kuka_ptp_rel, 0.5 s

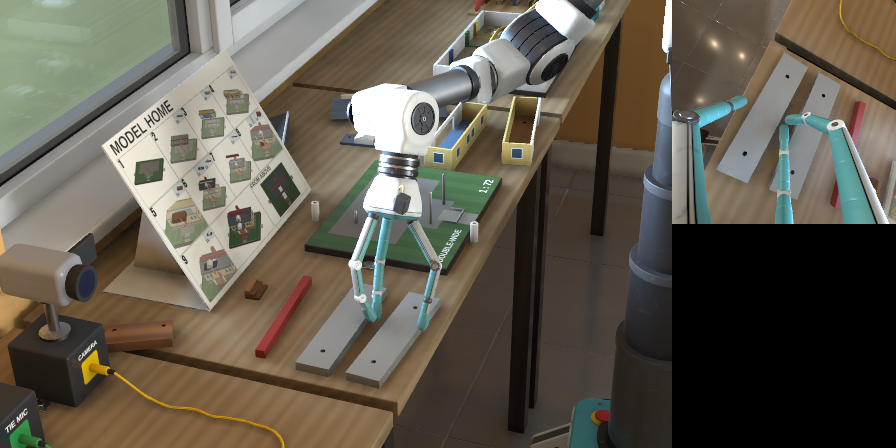R joints 36 -8 -60 68 -142 70 -113, 420 333 838, 6 44 -90, 98 -18 -2, 45, tips 0 -70 199, 7 4 200, -7 4 200. Torso joints 500. Base. Camera 70 1658 1750, 26 -84 -48, -96 -27 -4

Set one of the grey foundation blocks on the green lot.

PTP_REL {A1 0.00, A2 -0.34, A3 -0.64, A4 -2.31, A5 0.39, A6 -1.98, A7 -0.79}
GRIP(44.9)
